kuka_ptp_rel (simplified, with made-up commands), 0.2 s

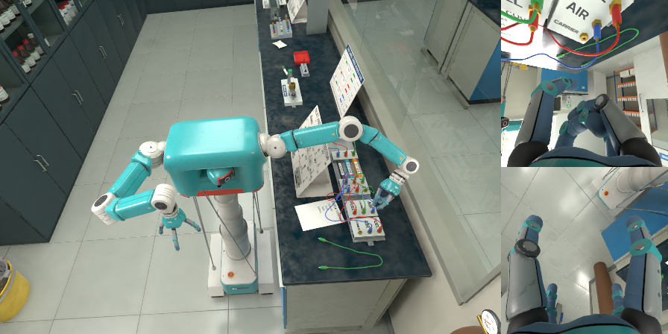R joints 86 40 -46 103 99 -115 -7, 401 -120 1176, 0 0 -100, 0 100 0, 126, tips 0 -73 123, 72 0 123, 0 72 123, -72 0 123. L joints 40 109 -99 58 10 85 6, 253 691 1031, 46 -60 -66, 30 80 -53, 0, tips 0 -17 96, 20 0 123, 0 17 68, -20 0 123. Torso joints 502. Base. Camera 1050 222 2226, -67 -5 -74, 3 100 -8

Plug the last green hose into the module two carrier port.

R: PTP_REL {A1 0.02, A2 -0.05, A3 -0.04, A4 -0.10, A5 -0.04, A6 0.00, A7 -0.05}
L: PTP_REL {A1 1.28, A2 2.51, A3 2.48, A4 4.31, A5 -3.85, A6 1.01, A7 -11.47}
